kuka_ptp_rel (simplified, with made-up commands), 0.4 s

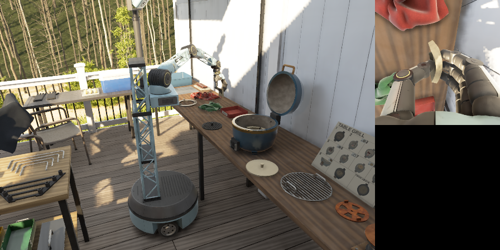R joints -53 71 -17 49 9 50 35, 758 663 129, 24 3 -97, 96 14 25, 11, tips 0 -18 175, 30 13 177, 0 17 178, -30 13 177. Torso joints 615. Base. Camera -114 -1984 894, 17 91 -38, 98 -20 -5

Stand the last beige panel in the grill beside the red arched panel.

PTP_REL {A1 0.48, A2 -7.50, A3 0.19, A4 9.50, A5 -0.45, A6 -2.21, A7 -2.48}
GRIP(0.0)
SET_ring({ring_x 0.0, ring_y 1.0, ring_z 0.9})
